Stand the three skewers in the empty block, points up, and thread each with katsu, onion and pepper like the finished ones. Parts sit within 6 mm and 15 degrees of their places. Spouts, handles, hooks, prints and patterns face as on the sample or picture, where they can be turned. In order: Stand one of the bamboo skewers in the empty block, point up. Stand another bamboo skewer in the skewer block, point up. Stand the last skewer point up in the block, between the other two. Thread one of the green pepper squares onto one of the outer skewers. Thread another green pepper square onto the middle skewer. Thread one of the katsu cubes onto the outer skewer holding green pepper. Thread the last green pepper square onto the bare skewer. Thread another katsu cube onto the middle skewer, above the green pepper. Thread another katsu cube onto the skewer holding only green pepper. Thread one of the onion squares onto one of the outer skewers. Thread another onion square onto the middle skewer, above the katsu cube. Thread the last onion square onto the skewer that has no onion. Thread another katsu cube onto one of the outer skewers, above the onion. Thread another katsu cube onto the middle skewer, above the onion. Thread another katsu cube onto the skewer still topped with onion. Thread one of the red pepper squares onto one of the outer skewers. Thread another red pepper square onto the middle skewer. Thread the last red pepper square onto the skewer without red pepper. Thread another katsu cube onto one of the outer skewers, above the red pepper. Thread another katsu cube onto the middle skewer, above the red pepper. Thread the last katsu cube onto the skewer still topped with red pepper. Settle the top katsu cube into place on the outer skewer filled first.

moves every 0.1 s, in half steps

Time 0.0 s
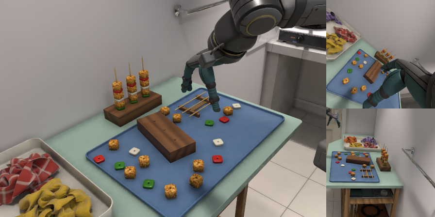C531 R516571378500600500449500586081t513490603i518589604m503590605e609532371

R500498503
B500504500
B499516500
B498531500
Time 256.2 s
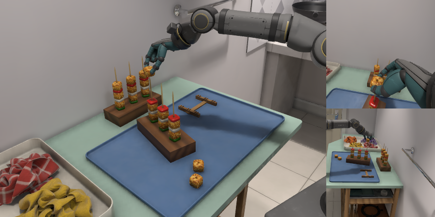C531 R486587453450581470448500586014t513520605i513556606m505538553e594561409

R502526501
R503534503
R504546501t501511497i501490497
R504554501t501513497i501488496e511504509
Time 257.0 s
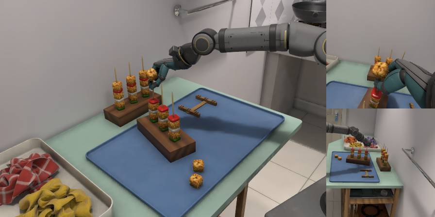C531 R487602453450581470448500585000t514534601i515543602m505538553e596562411

R503542503t499498501i499501501
R503530503t500500501i500499500
R502518501t500502500
Ri500499500
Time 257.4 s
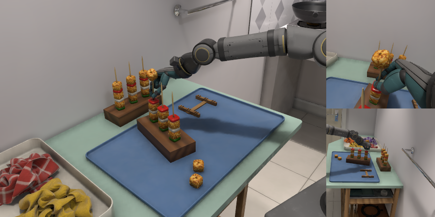C531 R487609453450581470448500586000t514532603i514544603m505538553e596562412

Rt500501500i500500501
Rt499498501i499501501m500499501
Ri500501501m500499502
Rt500499500m500500502
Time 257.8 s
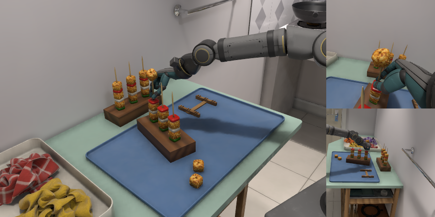C531 R487610453450581470448500585000t513531603i514546604m505537554e596562412

Rt500501500i500499500m500501500
R502496501t500497500i499505500m500500502
R504496501t500489501i499512501
R507494504t499483501i499518501m500498504
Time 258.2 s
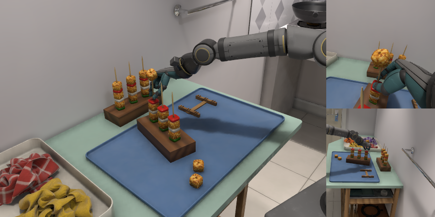C531 R488609453450581470448500585008t513525604i513553605m505537556e596562412

R512488508t499484501i499517501m500499504
R516480511503500500500i500511500m500500502
R518466510507500498500t500494500m500500504
R516454506511498496500m500500503
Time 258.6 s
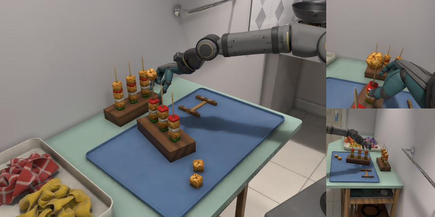C531 R490606455450582471448499585027t512513605i513567605m505536560e598561411

R510446501515498495500
R506442500516498493500
R503442497518498494500
R501442498518498494500
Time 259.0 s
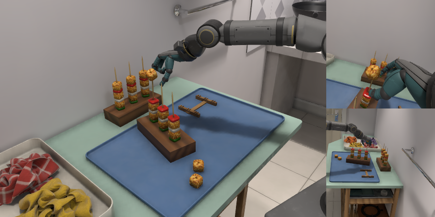C531 R491595455454586480447491584028t512511604i513567605m505536562e598558407

R500454497518498494500
R497464495518498494500
R489482491519500493500
R482494487522500493500
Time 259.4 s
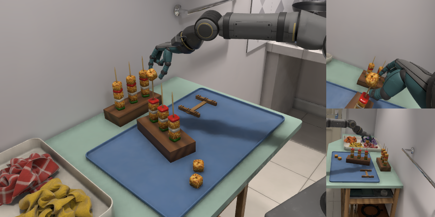C531 R491589454457590488445485582028t512511604i513567605m505536562e597557403

R482504487519500493500
R487504491514500496500
R494502495508500499500
hold
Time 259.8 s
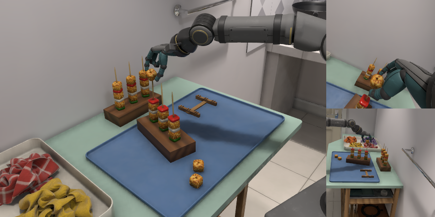C531 R488590453460592497445478581028t512511604i513567605m505536562e594556401

hold
hold
R500500503t500504500i500497500
R499500502t500506500i500495500
hold
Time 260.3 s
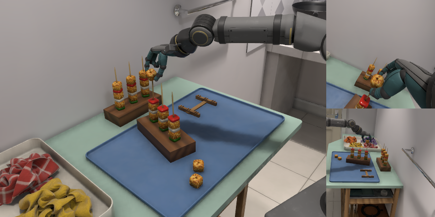C531 R488590453460592498445478580024t513514604i513565605m505536562e594556401

Rt500505500i500495500
Rt500504500i500495500
Rt500504500i500495500
Rt500504500i500495500
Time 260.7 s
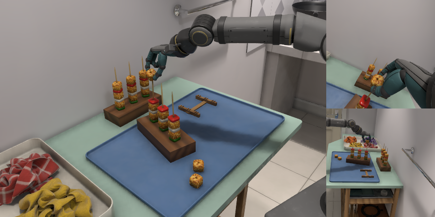C531 R488590453460592498445478580016t513519605i513559606m505536562e594556401

Rt500504500i500495500
Rt500503499i500496499
Rt501508498i501491498m500500498
Rt501515496i502485495m500500497
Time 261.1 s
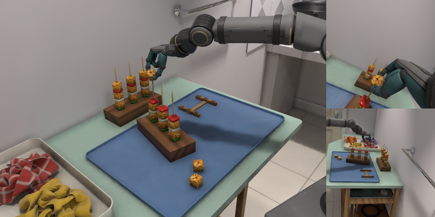C531 R488590453460592498445478580014t513520604i513557605m505536561e594556401

Rt502520494i503481493
Rm500500497
Rt502520494i503482494
Ri502482494m500500497
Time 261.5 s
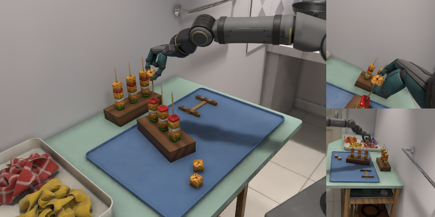C531 R488590453460592498445478580012t513521604i514556605m505536558e594556401

hold
Rm500500497
hold
R502498501498500499500
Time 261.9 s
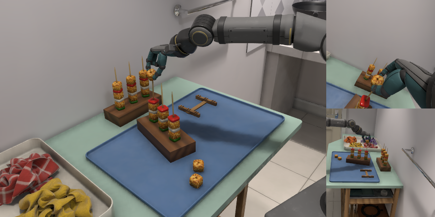C531 R488590453460592498445478580012t513522604i513556605m506536555e594556401

R502498501494500500500m500501498
R500500503490500502500
R500500506484502507500
R502500507478502507500
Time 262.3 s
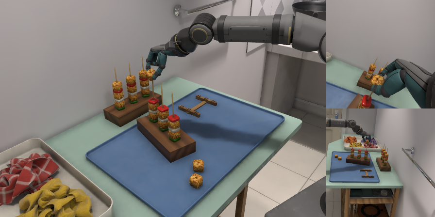C531 R487590453458590492446482582013t513522604i512556605m506537553e594557402

R503500508474502509500
R503500508471502509500
R503502508471502512500e510516532
R502502507472502511500
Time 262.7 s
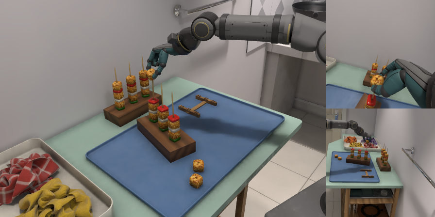C531 R488591453452585477448494585012t513522604i512556605m506537553e595559407

R503502505478502507500
R502502504485502505500
hold
R502500501496500502500
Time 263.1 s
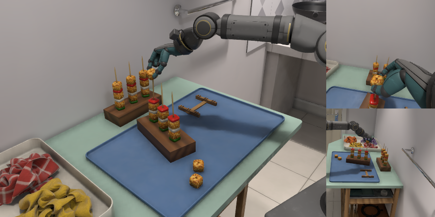C531 R488591454449581470449499586012t513522604i512556605m506537553e596561410

hold
hold
R502504501497500503500
R502508501496500507500
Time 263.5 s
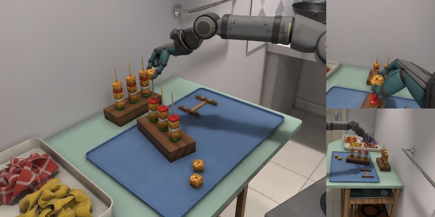C531 R488591454448580469448500586012t513522604i512556605m506537553e596561410

R502512501496500507500
R502516501496500505500t500519494
R499520502
R499524502500500497500
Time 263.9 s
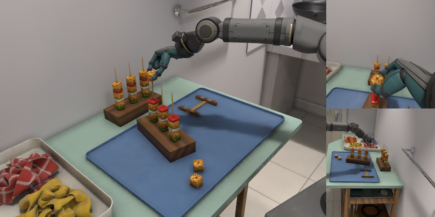C531 R488592454446578468448500586012t514522604i513556605m506537553e598561411

R499524502504500493500
R500520500505500491500
R500514500
R502510501503500497500
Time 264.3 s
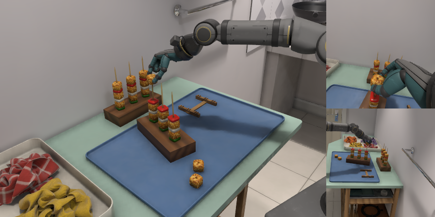C531 R488595453449580469448500586012t514522604i513556605m506537553e597561410

R500508503
hold
Rt498519494i503481494
R502508501
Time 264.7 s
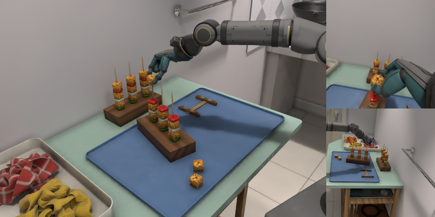C531 R488595454449580470448499586012t513522604i512556605m506537553e597561410

R502518501
R502532501
R499546502
R499554502
